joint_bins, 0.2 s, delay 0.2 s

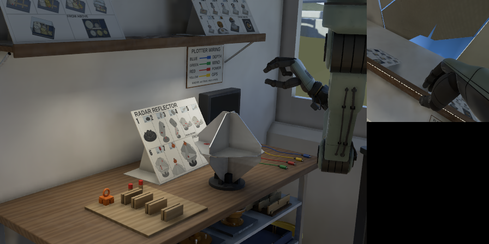R joints 120 29 84 116 -74 -76, 5 -614 429, 78 -62 -12, 13 -3 99, 22, tips 20 26 149, 28 67 150, 5 68 150, -13 45 71. Torso joints 704. Base. Camera 745 990 651, -25 -94 -23, -97 25 2

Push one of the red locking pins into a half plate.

128 128 128 128 128 128 158 129 115 126 125 149 123 129 127 100 128 129 131 128 128 128 128
